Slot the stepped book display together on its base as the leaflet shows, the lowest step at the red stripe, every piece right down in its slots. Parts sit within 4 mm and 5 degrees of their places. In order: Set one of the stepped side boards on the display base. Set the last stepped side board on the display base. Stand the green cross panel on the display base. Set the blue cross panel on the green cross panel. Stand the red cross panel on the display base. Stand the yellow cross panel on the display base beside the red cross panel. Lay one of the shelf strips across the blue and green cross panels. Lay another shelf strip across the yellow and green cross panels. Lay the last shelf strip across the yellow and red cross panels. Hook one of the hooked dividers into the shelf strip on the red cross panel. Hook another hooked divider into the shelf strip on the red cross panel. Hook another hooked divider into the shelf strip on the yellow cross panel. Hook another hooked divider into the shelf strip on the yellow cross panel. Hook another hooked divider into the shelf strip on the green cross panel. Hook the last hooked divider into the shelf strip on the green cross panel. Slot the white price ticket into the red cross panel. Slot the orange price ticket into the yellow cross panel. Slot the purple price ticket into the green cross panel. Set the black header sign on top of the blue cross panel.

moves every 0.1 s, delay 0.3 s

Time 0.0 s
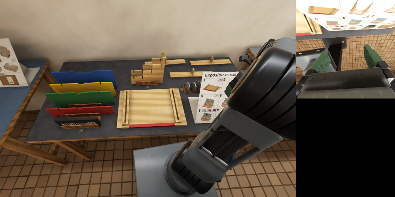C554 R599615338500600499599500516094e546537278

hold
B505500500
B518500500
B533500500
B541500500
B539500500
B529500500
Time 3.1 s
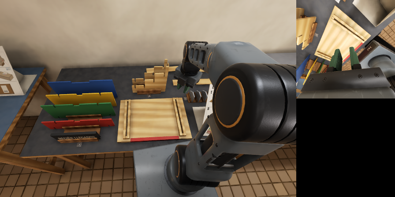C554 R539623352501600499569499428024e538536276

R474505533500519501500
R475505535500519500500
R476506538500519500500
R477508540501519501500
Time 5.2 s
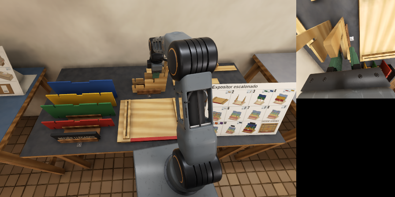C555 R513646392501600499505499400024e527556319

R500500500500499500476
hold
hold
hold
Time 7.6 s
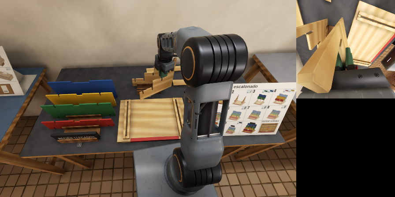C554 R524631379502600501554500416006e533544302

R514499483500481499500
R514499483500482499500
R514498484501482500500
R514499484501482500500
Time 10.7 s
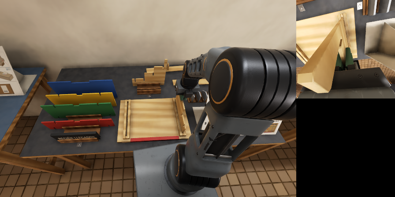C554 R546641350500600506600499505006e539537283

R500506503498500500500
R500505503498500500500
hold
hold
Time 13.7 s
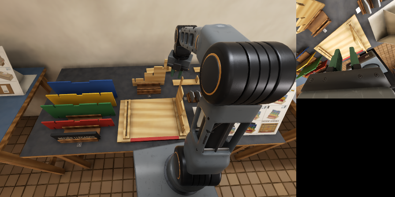C555 R535618370500600500589499455024e537539291

R487504522501518500500
R486504522501517500500
R486504521500517500500
R487504521500518501500
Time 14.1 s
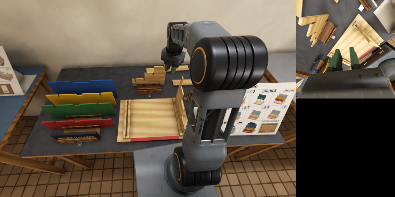C554 R529620380501600500573499431024e535543300

R487504522501518501500
R487504522501518500500
R486505522500518500500
R486507521500518500500
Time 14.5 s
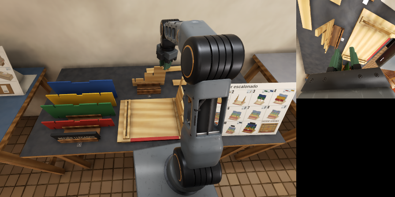C554 R523622390500600500551500414024e533548309

R487509521500517500500
R487511521500517500500
R487514520501516500500
R490516516501513500500
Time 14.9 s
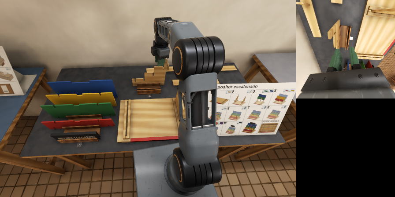C554 R517625399501600499526499403024e530555318

R494518510500509500500
R497515506500504500500
R499508503
R500502500
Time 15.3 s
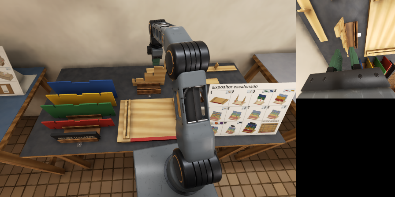C555 R513632406501600499506499400024e527562325

hold
R500500500
hold
R500500500500501500500
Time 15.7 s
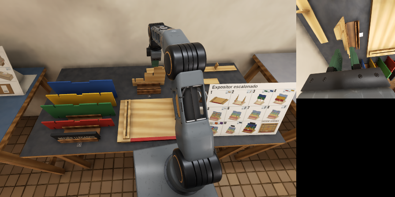C555 R512634407501600500506500400024e527563326

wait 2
R500508500
R500518500
R500527500
R501530500
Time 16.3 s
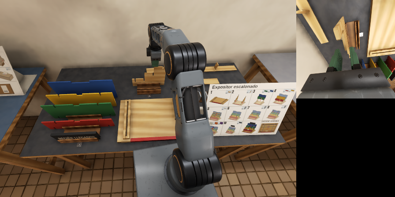C554 R512634407501600500505500400024e527563327

R501524500
R500514500
hold
R500501500
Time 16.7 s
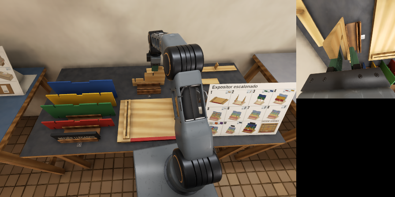C555 R513646407501600499505499400024e526566329

R500500500500500500476
hold
hold
hold
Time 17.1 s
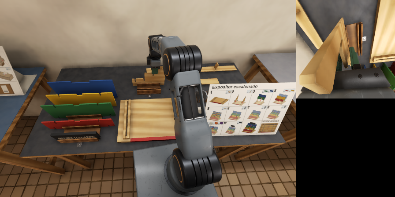C555 R513648407501600500505500400024e526567329

hold
hold
R500498500
R500490500
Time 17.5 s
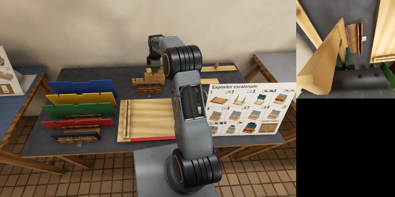C555 R512648407501600500505499400006e526567329

R500480500
R500472499
R499469498500498500500
R495475492500494500500
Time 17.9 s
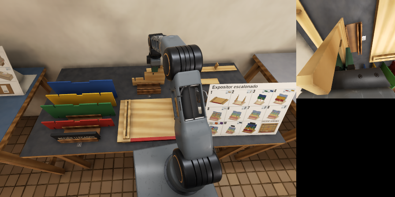C555 R512644407501600500505500400006e526565328

R491483486500490500500
R487490481500486500500
R484493477500483499500
R483495475500481499500
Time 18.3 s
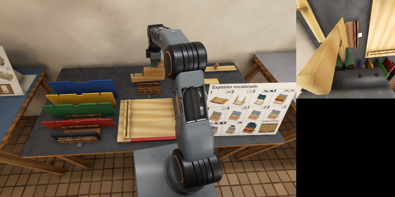C555 R510633404501600500513500401006e526560323

R483496475500481499500
R483498475500481500500
R483498476500481500500
R484498475500481499500
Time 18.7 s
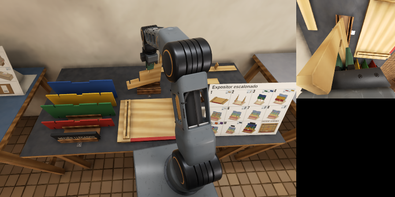C555 R503631393502600501540500408006e524553315

R483499475500482499500
R483499475500482500500
R483499476500481500500
R483499476500481500500
